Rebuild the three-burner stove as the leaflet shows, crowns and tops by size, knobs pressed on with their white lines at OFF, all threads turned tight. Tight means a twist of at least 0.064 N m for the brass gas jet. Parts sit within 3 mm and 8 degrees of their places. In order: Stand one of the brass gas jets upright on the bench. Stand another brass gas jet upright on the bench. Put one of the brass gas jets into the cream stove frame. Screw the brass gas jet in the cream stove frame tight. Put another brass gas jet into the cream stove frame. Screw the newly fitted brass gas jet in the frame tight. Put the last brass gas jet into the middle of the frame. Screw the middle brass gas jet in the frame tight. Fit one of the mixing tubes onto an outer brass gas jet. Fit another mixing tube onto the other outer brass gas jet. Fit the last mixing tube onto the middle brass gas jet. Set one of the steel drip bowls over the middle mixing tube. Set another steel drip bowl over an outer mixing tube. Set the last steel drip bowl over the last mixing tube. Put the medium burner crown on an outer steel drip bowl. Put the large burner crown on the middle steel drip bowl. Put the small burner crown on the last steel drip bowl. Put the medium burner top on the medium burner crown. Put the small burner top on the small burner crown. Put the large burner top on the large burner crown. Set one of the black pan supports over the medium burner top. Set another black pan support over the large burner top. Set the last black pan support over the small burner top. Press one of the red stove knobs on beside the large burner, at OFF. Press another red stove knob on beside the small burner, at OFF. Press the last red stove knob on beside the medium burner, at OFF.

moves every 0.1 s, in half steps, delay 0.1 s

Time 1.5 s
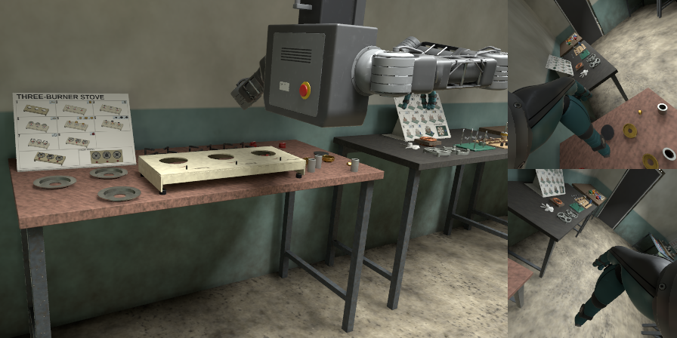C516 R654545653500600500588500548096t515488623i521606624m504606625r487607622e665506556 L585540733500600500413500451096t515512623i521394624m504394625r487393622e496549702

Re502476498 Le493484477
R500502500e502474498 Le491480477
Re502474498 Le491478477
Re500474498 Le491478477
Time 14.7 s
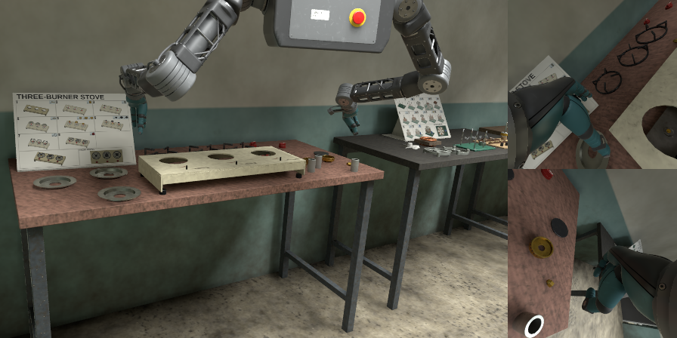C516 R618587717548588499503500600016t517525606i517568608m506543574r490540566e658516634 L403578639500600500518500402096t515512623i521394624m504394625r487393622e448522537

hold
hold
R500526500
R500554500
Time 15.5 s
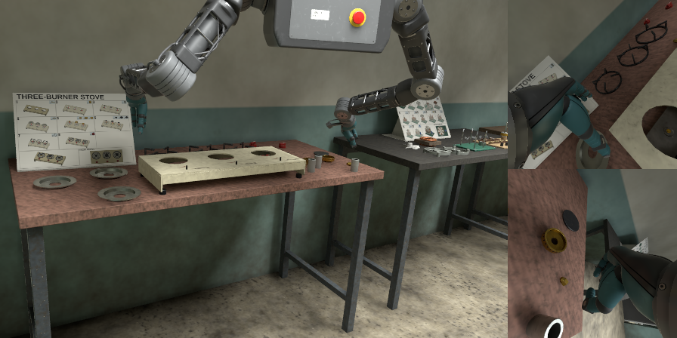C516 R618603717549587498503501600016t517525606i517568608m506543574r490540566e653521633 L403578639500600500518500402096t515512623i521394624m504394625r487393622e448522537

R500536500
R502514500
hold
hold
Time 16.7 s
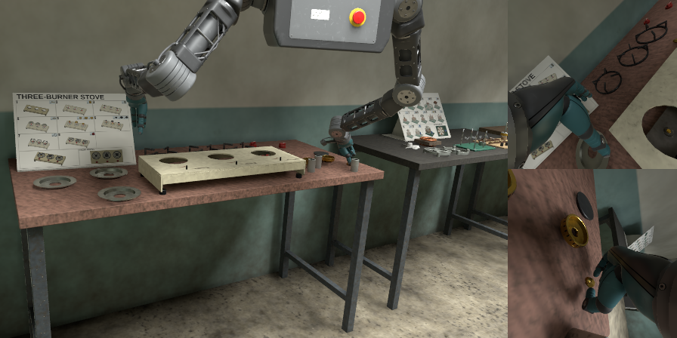C516 R617621718548587493514500599016t517525606i517568608m506543574r490540566e638528636 L403578639500600500518500402096t515512623i521394624m504394625r487393622e448522537

R500508500
hold
Rt500505500i500496500
hold
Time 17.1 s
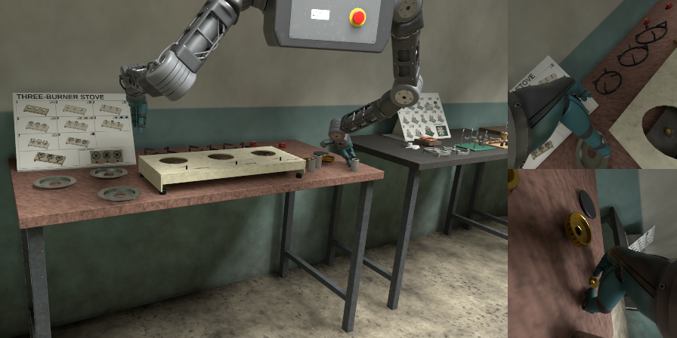C516 R617622718548587494514500599015t517526606i517568607m506543574r490540566e637529636 L403578639500600500518500402096t515512623i521394624m504394625r487393622e448522537

Ri500496500
Ri500496500
Rt500501500i500496500
Rt500502500i500496501
Rt500503500i500496501
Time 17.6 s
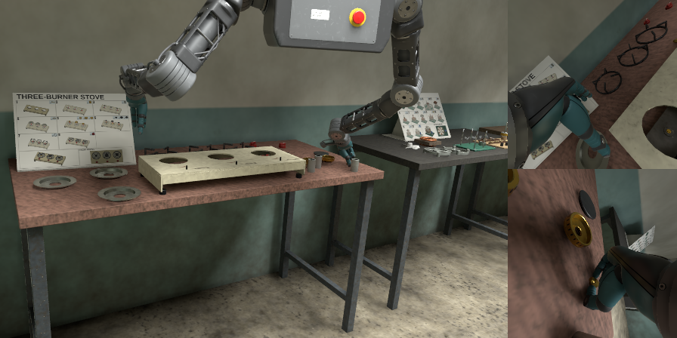C516 R617622718548588494514500599007t517531606i518562607m506543574r490540566e637529636 L403578639500600500518500402096t515512623i521394624m504394625r487393622e448522537

Rt500503500i500496500
Rt500499500i500499500
Rt501501499i501498499m500500499r500500499
R502502496500502502500t501503498i501496498m500500497r501500497
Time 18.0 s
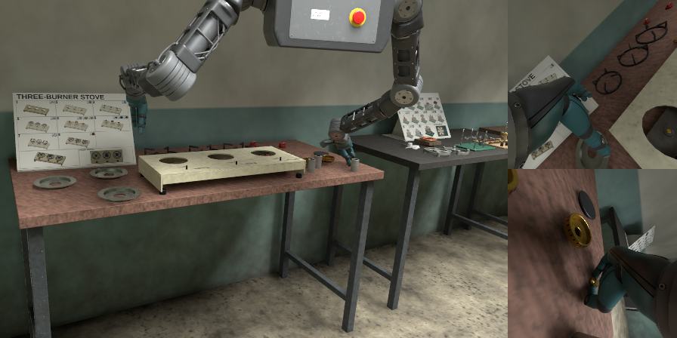C516 R617622718548588494514499599006t517531607i518561608m506543574r490540566e637529636 L403578639500600500518500402096t515512623i521394624m504394625r487393622e448522537

R502492498501506512500
R500482500505510524500t500504498i500495498m500500497r500500497
R502480504508512531500t500503499i500497499m500500497r500500497
R502486504508514535500t500502500i500498500m500500497r500500497
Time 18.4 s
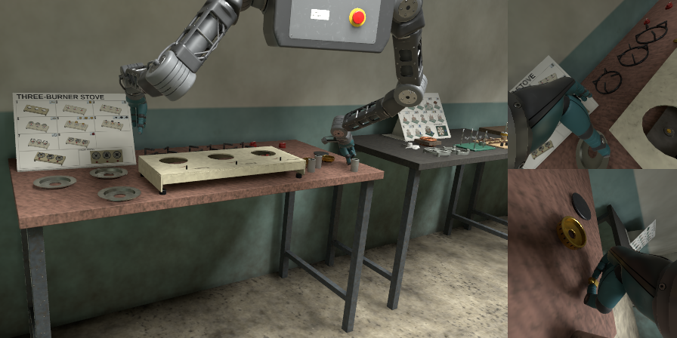C516 R617620718538592494518499598004t518533606i518559607m506543571r490540563e640528635 L403578639500600500518500402096t515512623i521394624m504394625r487393622e448522537

R502494504510516537500m500500497r500501498
R503494506510516537500
R503496506510516537500
R501498508510514537500
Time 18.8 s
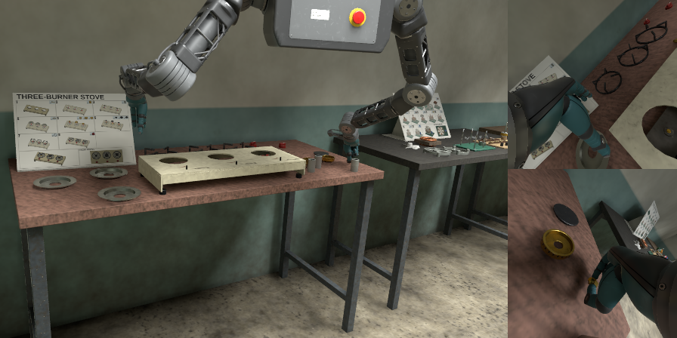C516 R616619719510599498530499595004t518532607i518560608m506543567r490541560e647526630 L403578639500600500518500402096t515512623i521394624m504394625r487393622e448522537

R501502506512514537500e522496481
R503502506516516536500
R503502506516516536500
R500504504516516534500
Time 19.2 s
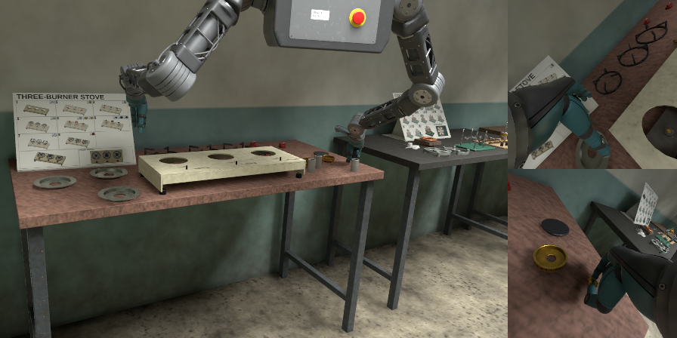C516 R616619721488599506539499592004t518532607i518560608m506543567r490541560e650526627 L403578639500600500518500402096t515512623i521394624m504394625r487393622e448522537

R500506504518516534500
R500508504518516534500
R502508502518514532500
R500508504515512528500
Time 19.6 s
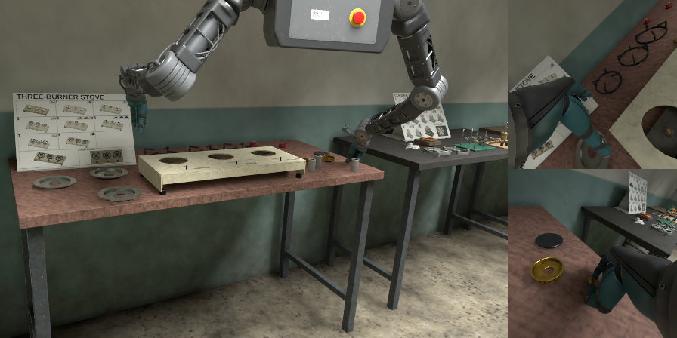C516 R615620722467592519549499587004t518532607i518560608m506543567r490541560e650528621 L403578639500600500518500402096t515512623i521394624m504394625r487393622e448522537

R500516504513510523500
R498522504510508515500t500501499i500498499m500500501
R498518500505504507500i500499500m500500501
Rt500499500i500501500m500500499
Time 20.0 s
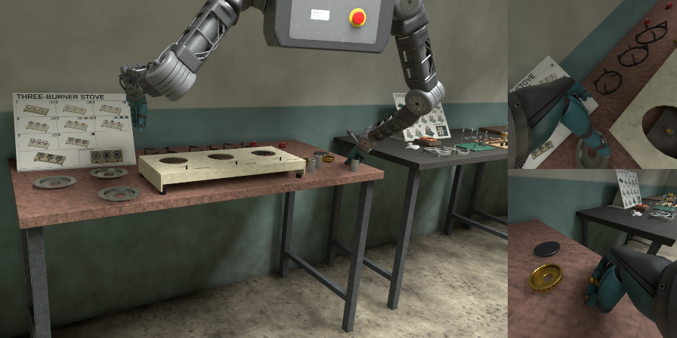C516 R614622723455585529554500584004t518533606i518560608m506543568r490541560e646532617 L403578639500600500518500402096t515512623i521394624m504394625r487393622e448522537

Rt500496502i500504501m500500499
Rt499494502i499506501
R500504498t499492501i499510500m500500503r500500503
Rt498490501i498510500m500500505r500499504
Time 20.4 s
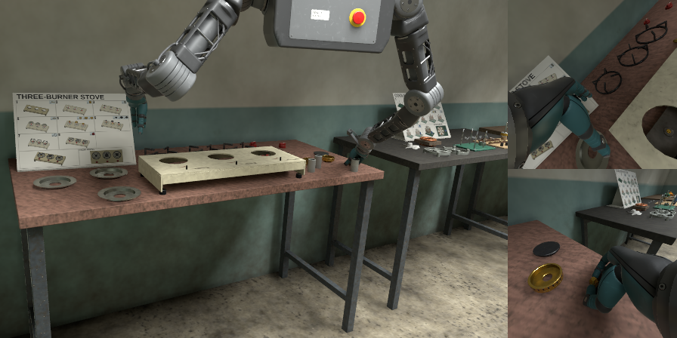C516 R614623723455584529554500584008t518530607i518563608m506543567r490541560e645533616 L403578639500600500518500402096t515512623i521394624m504394625r487393622e448522537

Ri499508500m500500506r500499505
R500502498t498494500i499505500
R500490496t498497500m500500503r500500502
R502474496498500498500t499502499i500497499m500500501
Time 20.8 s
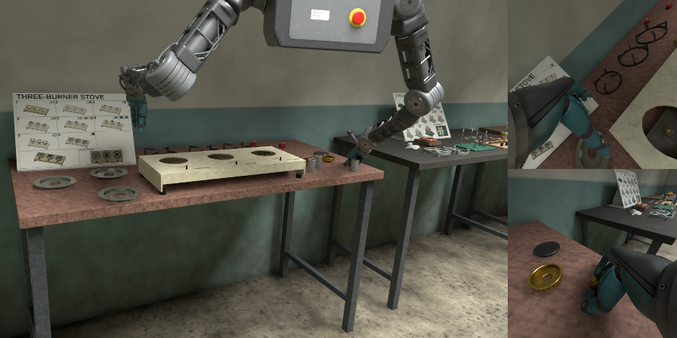C516 R614623723455584529555500584021t517522606i517572607m506543573r490540565e645533616 L403578639500600500518500402096t515512623i521394624m504394625r487393622e448522537

R506464497495500491500t500507499i501493499m500500497r500500497
R510464497490500483500e539474509
R511468493485500478500t500499501i500501501m500500501r500500501e538470516
R515472490483500476500t500501500i500500501m500500501r500500501
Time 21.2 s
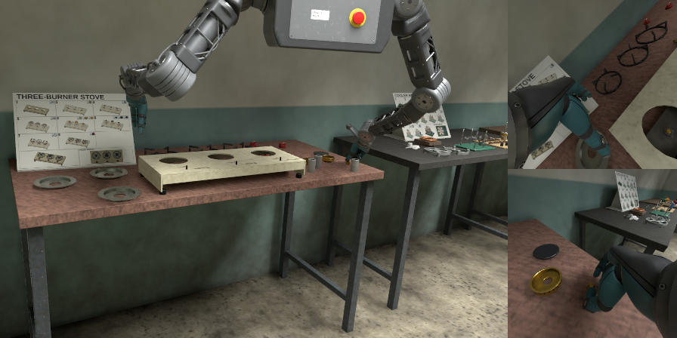C516 R616616722462589525555500584013t517527606i518566606m506543571r490540563e650530616 L403578639500600500518500402096t515512623i521394624m504394625r487393622e448522537

R515474490483500476500t500496501m500500503r500500503
R511480491486498480500t500501499i500496499m500500499r500501500
R507488493490498487500t500499500i499501500m500500501r500500501
R504496498
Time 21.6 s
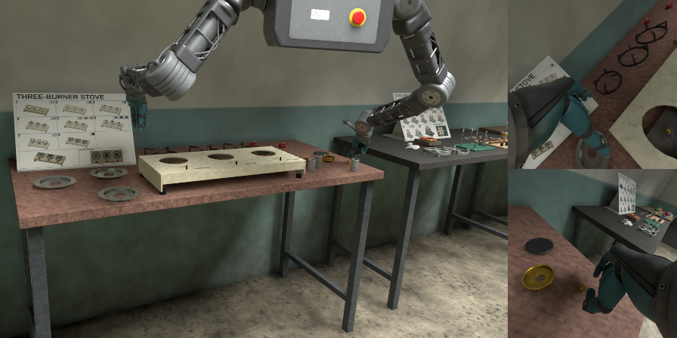C516 R619612720476596516554500584014t517525606i517566607m506543573r490540565e655525619 L403578639500600500518500402096t515512623i521394624m504394625r487393622e448522537

hold
Ri500501500
hold
R498486498500496500500t500499500i500501500
R493460495500486498500
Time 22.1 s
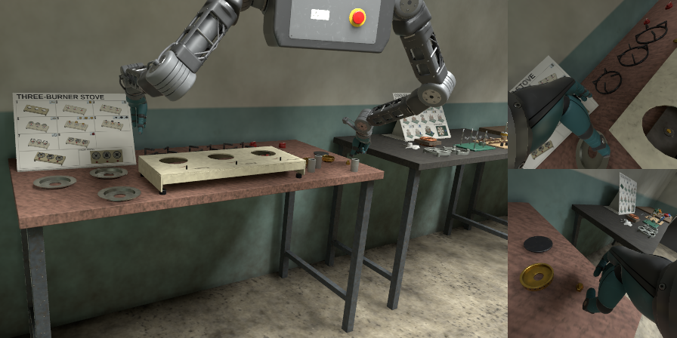C516 R619612720477596515554500584016t517525606i517569607m506543574r490540566e656525620 L403578639500600500518500402096t515512623i521394624m504394625r487393622e448522537

R480446488498476496500
R463452476497466492500
R443470462497462492500
R430488452499460492500e516484502
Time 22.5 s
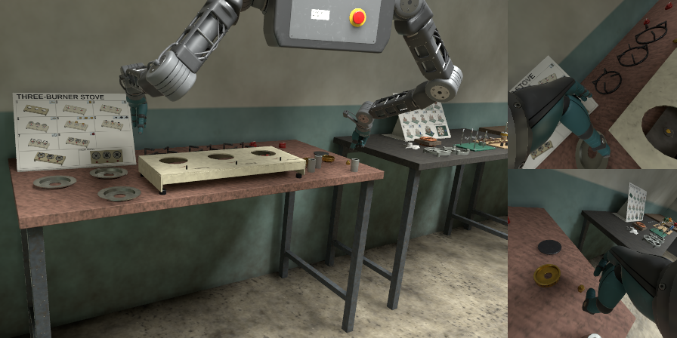C516 R616603717478597511542499591017t517525606i517569607m506543574r490540566e662520619 L403578639500600500518500402096t515512623i521394624m504394625r487393622e448522537

R423496449499460492500
R421500447499458492500
R419498447497458492500
R421500447497460492500
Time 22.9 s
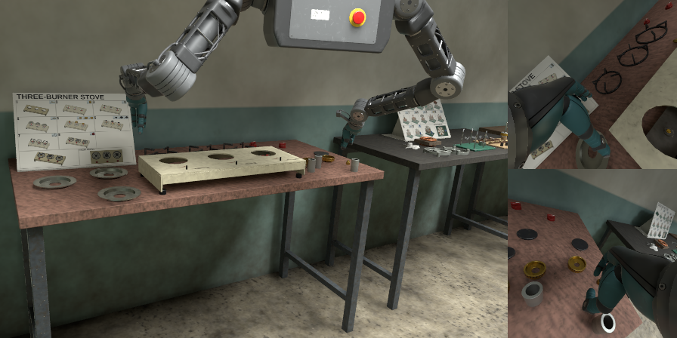C516 R601602707482598504515498599017t517525606i517569607m506543574r490540566e664518620 L403578639500600500518500402096t515512623i521394624m504394625r487393622e448522537

R419498447499460492500
R421500445501460492500
R419498445501460492500
R419500447501460494500e486508514
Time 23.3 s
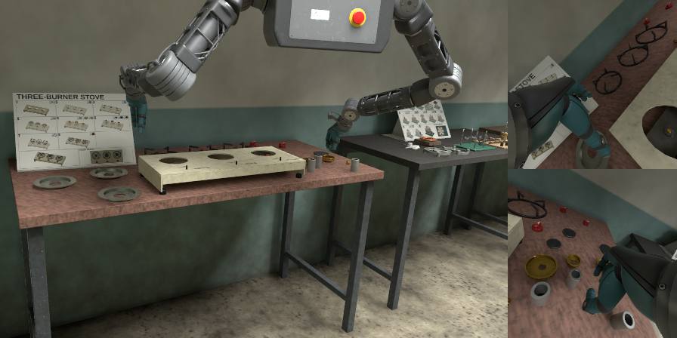C516 R585602696488599500487499599017t517525606i517569607m506543574r490540566e662519620 L403578639500600500518500402096t515512623i521394624m504394625r487393622e448522537

R419500447503460494500e482508518
R421500445503460492500
R425504446503460492500
R432516454503460492500
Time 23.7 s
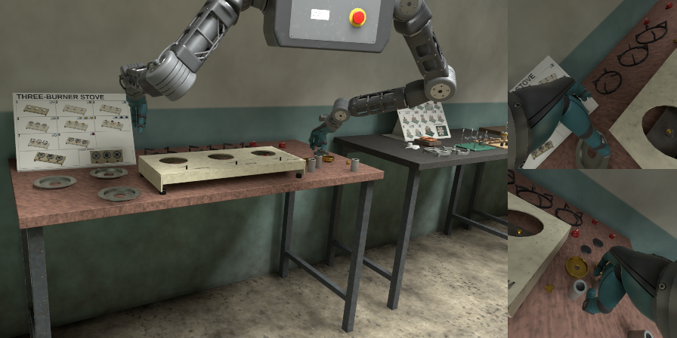C516 R570602685493600499460498592017t517525606i517569607m506543574r490540566e658521623 L403578639500600500518500402096t515512623i521394624m504394625r487393622e448522537

R450532466503462494500
R469548479502468496500
R487544489502478498500
R496526496
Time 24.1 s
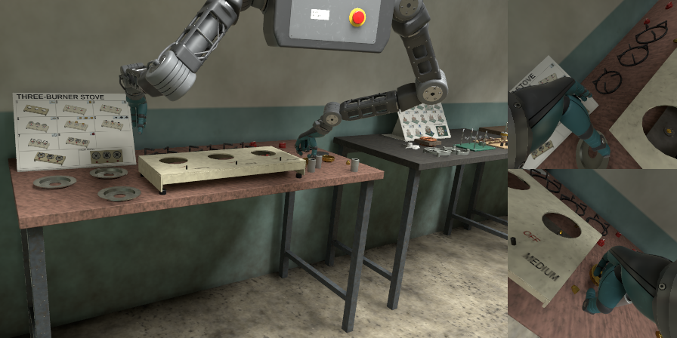C516 R559607677499600500438499578017t517525606i517569607m506543574r490540566e653524626 L403578639500600500518500402096t515512623i521394624m504394625r487393622e448522537

hold
hold
hold
R498510498502510496500t500502500i500498500
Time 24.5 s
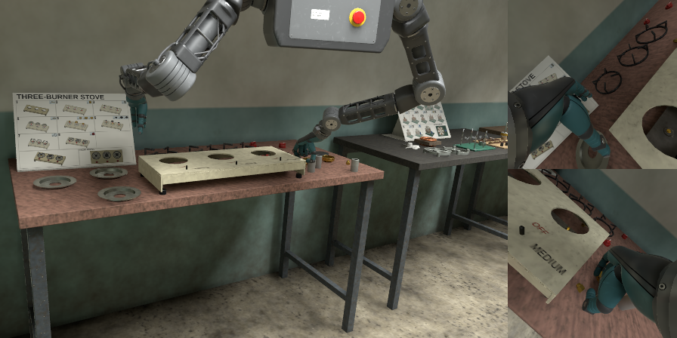C516 R559611677499600501434499575017t517525606i517569607m506543574r490540566e652525627 L403578639500600500518500402096t515512623i521394624m504394625r487393622e448522537

R496520496503518492500t500504499i500496499m500500498r500501498
R493530493505526489500t500501500i500499500m500501500r500501500
R496532496507526489500m500500501r500500501
R498534496505520491500t500498501
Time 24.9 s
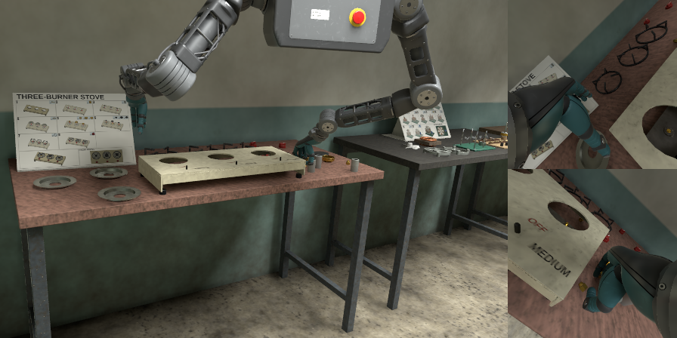C516 R558614676503600502443500582013t517527606i517567607m506543573r490541565e648529623 L403578639500600500518500402096t515512623i521394624m504394625r487393622e448522537

R498534498504512496500
R498532498
R498530500e486508502
R500520500
